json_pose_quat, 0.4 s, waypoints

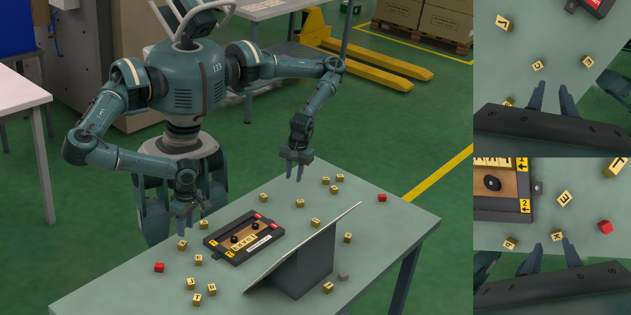R 378 -177 76, -1 1 -100, 52 -85 -1, 39. L 321 272 102, 0 -1 -100, -86 -51 0, 28. Base. Camera 1587 -789 1163, -72 46 -52, 51 86 6
{"right": {"position": [0.378, -0.177, 0.076], "rotation": [0.006, -0.962, -0.271, 0.002], "gripper": 0.039}, "left": {"position": [0.321, 0.272, 0.102], "rotation": [0.005, 0.870, -0.493, 0.005], "gripper": 0.028}, "base": [0.000, 0.000, 0.000]}

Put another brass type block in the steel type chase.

{"right": {"position": [0.380, -0.185, 0.057], "rotation": [0.003, -0.957, -0.288, -0.001]}, "left": {"position": [0.291, 0.324, 0.109], "rotation": [0.003, 0.883, -0.469, 0.000]}}
